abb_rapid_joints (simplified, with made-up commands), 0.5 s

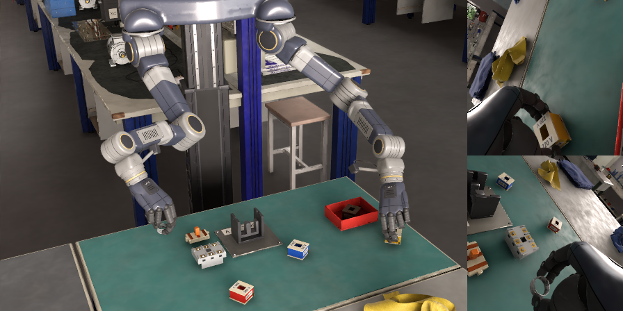R joints -17 49 60 75 -5 -93 -76, 577 -244 101, 0 0 -100, 77 64 0, 23, tips 15 28 124, 24 66 125, 6 65 124, -10 43 56, -22 41 51. L joints 46 57 -71 45 68 -41 -47, 657 378 22, 13 23 -96, -86 52 0, 36, tips 15 -20 124, 24 -71 125, 6 -71 125, -10 -40 62, -21 -40 56. Torso joints 620. Base. Camera 1966 -331 975, -88 18 -44, 22 98 -3
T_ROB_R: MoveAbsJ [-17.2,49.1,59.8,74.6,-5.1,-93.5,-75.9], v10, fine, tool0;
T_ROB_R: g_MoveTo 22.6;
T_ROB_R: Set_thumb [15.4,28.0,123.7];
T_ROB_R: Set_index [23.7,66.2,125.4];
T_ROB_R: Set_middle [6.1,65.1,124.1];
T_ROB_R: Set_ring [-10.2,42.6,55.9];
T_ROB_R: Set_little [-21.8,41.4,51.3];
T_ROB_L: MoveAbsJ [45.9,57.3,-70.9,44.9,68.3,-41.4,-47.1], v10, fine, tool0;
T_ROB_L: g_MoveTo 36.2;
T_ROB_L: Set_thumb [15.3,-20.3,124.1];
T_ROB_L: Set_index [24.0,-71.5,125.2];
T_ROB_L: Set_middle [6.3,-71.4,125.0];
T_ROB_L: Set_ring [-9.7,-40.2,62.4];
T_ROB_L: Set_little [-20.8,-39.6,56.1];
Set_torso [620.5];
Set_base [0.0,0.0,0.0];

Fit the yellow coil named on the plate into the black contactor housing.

T_ROB_R: g_MoveTo 7.2;
T_ROB_R: Set_thumb [17.5,40.8,121.0];
T_ROB_R: Set_index [22.3,57.0,122.9];
T_ROB_R: Set_middle [6.0,61.5,123.5];
T_ROB_R: Set_ring [-10.3,42.6,55.7];
T_ROB_R: Set_little [-21.4,41.1,52.0];
T_ROB_L: MoveAbsJ [49.2,57.6,-76.5,62.3,52.1,-46.0,-19.2], v150, fine, tool0;
T_ROB_L: g_MoveTo 21.6;
T_ROB_L: Set_thumb [18.2,-50.1,115.3];
T_ROB_L: Set_index [21.8,-55.6,121.1];
T_ROB_L: Set_middle [5.2,-56.4,120.0];
T_ROB_L: Set_ring [-9.5,-41.1,56.7];
T_ROB_L: Set_little [-21.0,-40.7,52.0];
Set_base [0.1,0.1,0.0];
